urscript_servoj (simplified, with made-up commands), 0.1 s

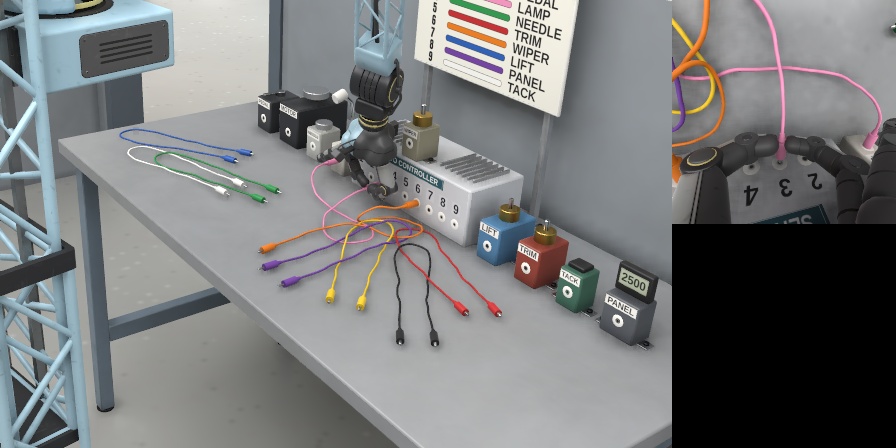R joints 15 77 18 90 -28 5 -67, 779 35 37, 22 21 -95, 12 96 24, 6, tips 0 -18 157, 30 124 158, 0 11 159, -30 126 156. Torso joints 805. Camera -596 -1159 866, 65 61 -45, 70 -72 4
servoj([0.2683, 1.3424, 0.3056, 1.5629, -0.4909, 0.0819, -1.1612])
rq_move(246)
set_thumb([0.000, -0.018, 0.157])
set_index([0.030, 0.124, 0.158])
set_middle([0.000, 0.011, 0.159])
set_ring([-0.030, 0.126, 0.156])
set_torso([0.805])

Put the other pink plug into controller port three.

servoj([0.2746, 1.3485, 0.3152, 1.5454, -0.4983, 0.0947, -1.1707])
rq_move(255)
set_thumb([0.000, -0.007, 0.151])
set_middle([0.000, -0.009, 0.146])
